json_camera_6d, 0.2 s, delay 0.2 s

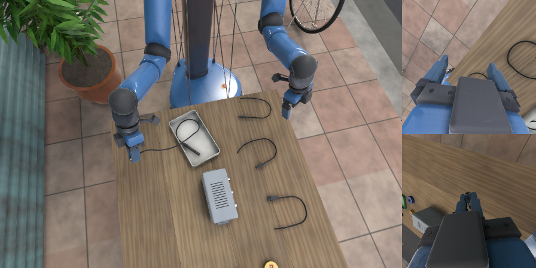R -232 78 726, -7 75 65, -64 -54 55, 13. L 374 -107 835, 26 44 86, -74 66 -11, 94. Camera 852, 3 -33 -94
{"right": {"position": [-0.232, 0.078, 0.726], "rotation": [-0.767, 0.379, -0.517, -0.637, -0.538, 0.552], "gripper": 0.013}, "left": {"position": [0.374, -0.107, 0.835], "rotation": [0.619, 0.606, -0.500, -0.739, 0.664, -0.111], "gripper": 0.094}}

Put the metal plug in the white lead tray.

{"right": {"position": [-0.209, 0.020, 0.729], "rotation": [-0.895, 0.058, -0.442, -0.340, -0.729, 0.594], "gripper": 0.000}, "left": {"position": [0.374, -0.107, 0.835], "rotation": [0.619, 0.606, -0.500, -0.739, 0.664, -0.111], "gripper": 0.094}}
